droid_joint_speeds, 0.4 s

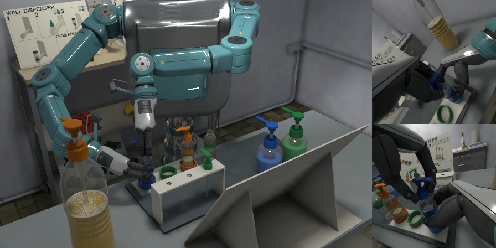R joints 61 39 -65 68 129 -52 -14, 537 -116 78, -41 73 -55, 87 50 1, 33, tips 15 21 124, 24 69 125, 7 69 125. L joints 90 -10 -89 70 45 -89 88, 535 -112 137, 1 0 -100, -99 -13 -1, 19, tips 15 -28 125, 24 -63 125, 6 -61 126. Torso joints 311. Base. Camera 1445 -40 707, -88 4 -48, 6 100 -2

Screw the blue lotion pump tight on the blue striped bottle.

[0.00, 0.00, 0.00, 0.00, 0.00, 0.00, 0.00, 0.81, 0.000, 0.000, 0.000, 0.000, 0.000, 0.000, 0.000, 0.000, 0.000, 0.00, 0.00, 0.00, 0.00, 0.00, 0.00, 0.00, 0.99, 0.003, -0.047, -0.013, -0.002, 0.011, -0.005, 0.000, 0.016, -0.008, 0.000, 0.000, 0.000, 0.000]
